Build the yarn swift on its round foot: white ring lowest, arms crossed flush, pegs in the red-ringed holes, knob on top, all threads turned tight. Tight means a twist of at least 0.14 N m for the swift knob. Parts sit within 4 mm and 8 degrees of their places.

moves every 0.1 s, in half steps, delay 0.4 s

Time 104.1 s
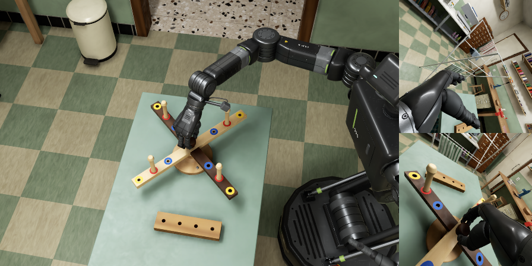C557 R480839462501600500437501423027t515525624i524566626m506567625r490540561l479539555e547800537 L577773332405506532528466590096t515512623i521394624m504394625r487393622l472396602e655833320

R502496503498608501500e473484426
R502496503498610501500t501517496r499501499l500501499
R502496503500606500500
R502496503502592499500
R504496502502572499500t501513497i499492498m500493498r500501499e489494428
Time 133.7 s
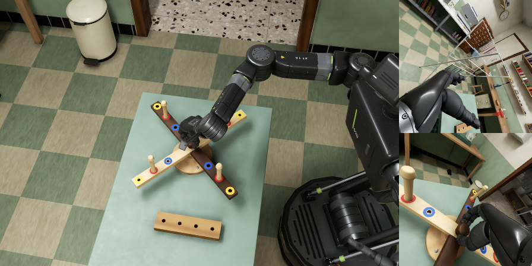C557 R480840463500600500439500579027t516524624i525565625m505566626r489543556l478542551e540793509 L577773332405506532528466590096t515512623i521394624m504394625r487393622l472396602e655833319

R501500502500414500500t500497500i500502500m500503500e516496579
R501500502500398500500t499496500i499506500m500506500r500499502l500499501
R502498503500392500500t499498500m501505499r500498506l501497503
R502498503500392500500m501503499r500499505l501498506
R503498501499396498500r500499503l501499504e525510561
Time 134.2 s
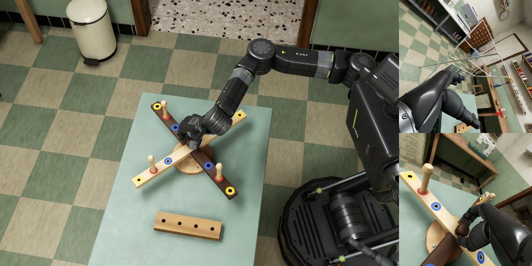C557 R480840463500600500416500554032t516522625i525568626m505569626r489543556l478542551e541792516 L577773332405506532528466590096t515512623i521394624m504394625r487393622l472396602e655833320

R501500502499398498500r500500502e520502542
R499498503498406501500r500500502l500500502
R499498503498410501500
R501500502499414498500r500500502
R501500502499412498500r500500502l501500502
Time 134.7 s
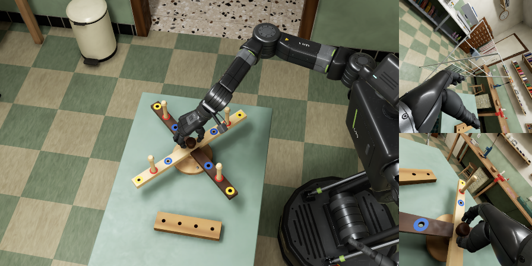C557 R480840462501600501407501464040t516519625i524574626m506574625r490541561l478540556e547794536 L577773332405506532528466590096t515512623i521394624m504394625r487393622l472396602e655833319

R501498502500410500500
R501498502500404500500r500500502
R501498502500402500500t500504500i500495500m500496500r500499501
R503500501500414500500t499505500i500494500m500495500
R503498501500434500500t499505500i500494500m500495500
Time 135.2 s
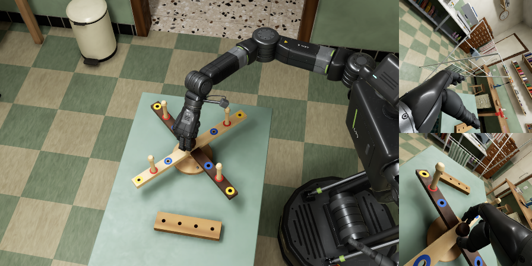C557 R480840463500600500462500408040t515519625i524574626m506574625r490541564l478539558e546799536 L577773332405506532528466590096t515512623i521394624m504394625r487393622l472396602e655833319

Rt499500500i500494500m500495500
Ri500494500m500495500
Ri500494500m500495500
Rt500503499i499498499m500499499
Rt501510498i499495498m500497498r500500499l500500499
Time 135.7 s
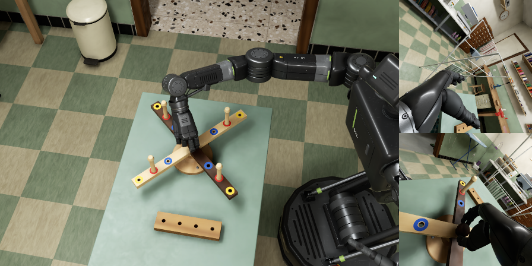C557 R480840462500600499533499405031t515522625i524567626m506568625r490540566l479539559e540799511 L577773331405506532528466590096t515512623i521394624m504394625r487393622l472396602e655833319

Rt502517496i498492497m500494497r500500497l500500497
R501498504500510500500t502523494i498488496m499490496
R499498503500538500500t503528491i498485495m499487495r500500497
R499498503500564500500i498484495r500500497l501501498
R499498503498576501500t503528491m500487495l501501498e526506597
R499498503498580501500r500501497l501501498
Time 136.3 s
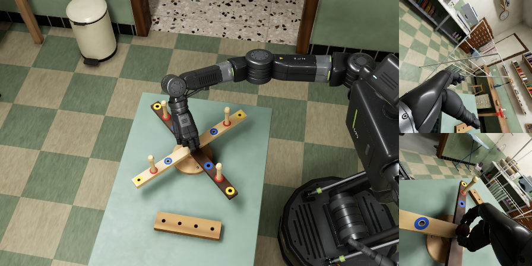C557 R480840462500600500530500405027t515524624i524565626m506566625r490540563l478539557e540799512 L577773331405506532528466590096t515512623i521394624m504394625r487393622l472396602e655833319

R501498502498580501500r500501497l500501498
R501498502498578501500
R502498503499580503500r500501497l500500498
R501498504499578503500
R501498504498578501500t506527491m499485494l500501498e505470511
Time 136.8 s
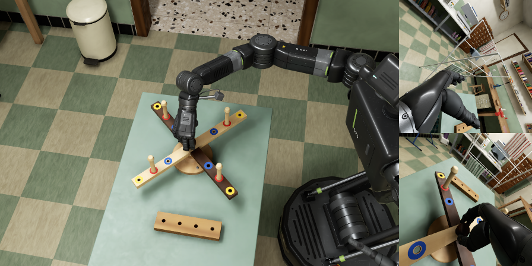C557 R480840462501600500475500403026t515525624i525565626m507566625r490541560l479541554e544801530 L577773332405506532528466590096t515512623i521394624m504394625r487393622l472396602e655833319

R499496506500578500500
R499496506500580500500t510527492r500502499
R499496506500576500500
R501496504500556500500t513527492i496485495
R502498503500476500500
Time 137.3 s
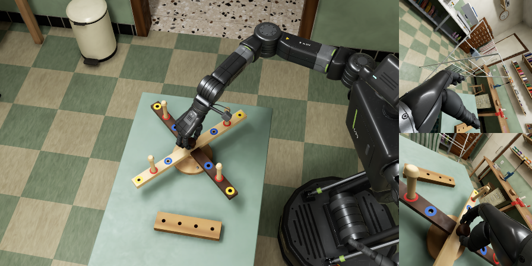C557 R480840462500600499419500442025t510525624i525563625m507567625r490542556l478542551e548796539 L577773331405506532528466590096t515512623i521394624m504394625r487393622l472396602e655833319

R502500506t515527491m498483493
R502500506500480500500
hold
hold
Rt506515496i497491497m500492497
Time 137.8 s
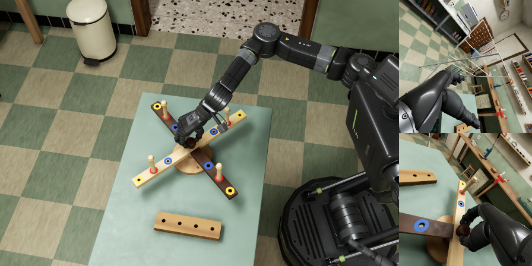C557 R480840462500600499407500464025t512525624i525563626m507567625r490543556l478542551e547794536 L577773331405506532528466590096t515512623i521394624m504394625r487393622l472396602e655833319

Rt501501500i500499500m500499500
Rt500499500i500501500m500501500
Rt500499500i500501500m500501500
Rt500498500i500502500m500502500
Rt500498500i500502500m500502500
Rt501493500i500510499m500508499r500499502l500499501
Rt501496500i499510499m500507499r500498506l501498505
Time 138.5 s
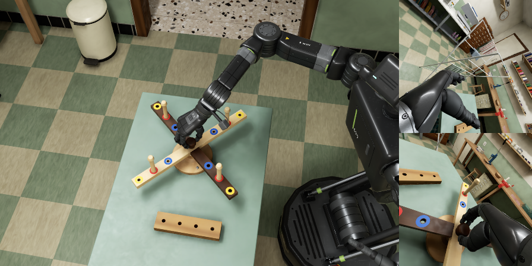C557 R480840462500600500407500462029t513524624i526566626m506569626r490543556l478542551e547794537 L577773332405506532528466590096t515512623i521394624m504394625r487393622l472396602e655833319

Ri498507499m501503500r500498504l500498503
Rt501500500i498501500r500497504l501498505
R501486502t501495500i499503500m500504500r500498504l500499504
R502462503t501491500i500508500m500509500
R512440514497500499500
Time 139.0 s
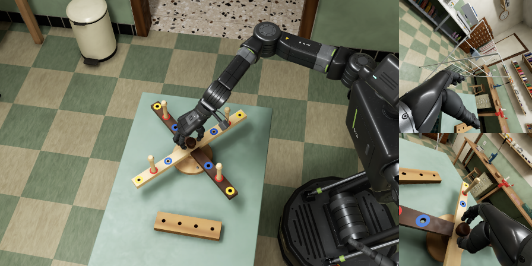C557 R480840463500600500407500463043t514518624i525576625m506576625r490542559l478540554e547794537 L577773332405506532528466590096t515512623i521394624m504394625r487393622l472396602e655833319

R528428529491502497500i500505500r500500502l501500502e523468537
R543428548484504494500
R554434560480506492500r500501501
R560442565477506492500r500501501
R560444565477506492500
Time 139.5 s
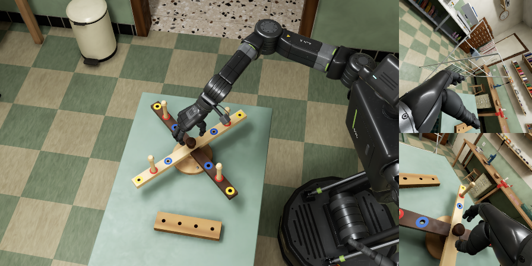C557 R482832464501600498407500463058t515510624i524584625m506584625r490539564l478539558e548792538 L577773331405506532528466590096t515512623i521394624m504394625r487393622l472396602e655833319

R558448562479504490500
R550456555482504491500
R541464545483504493500
R532472536485502493500
R522480524491500494500
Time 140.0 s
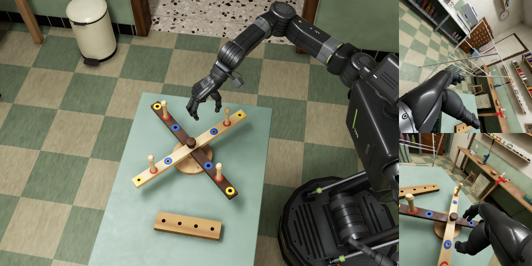C557 R496816478506598480405499468060t515509624i524584625m506584625r490540566l479539560e560789556 L577773332405506532528466590096t515512623i521394624m504394625r487393622l472396602e655833320

R510490510496500498500
hold
R500500500
hold
hold
